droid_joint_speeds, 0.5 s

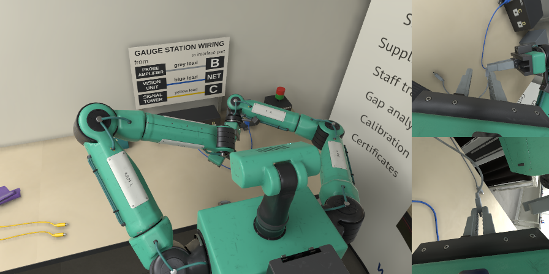R joints 86 30 -83 84 -40 102 6, 511 -80 976, -74 34 -58, -45 39 80, 9. L joints 132 20 -106 127 -91 63 -30, 454 -21 1048, 49 -20 -85, 54 -70 47, 32. Torso joints 537. Base. Camera -353 315 1927, 70 -24 -67, -29 -96 3

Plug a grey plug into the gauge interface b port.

[-0.03, 0.01, 0.02, -0.05, 0.07, 0.01, 0.01, 1.00, -0.10, -0.39, -0.08, -0.16, -0.32, -0.01, 0.62, 0.71, -0.002, 0.000, 0.000, 0.000]
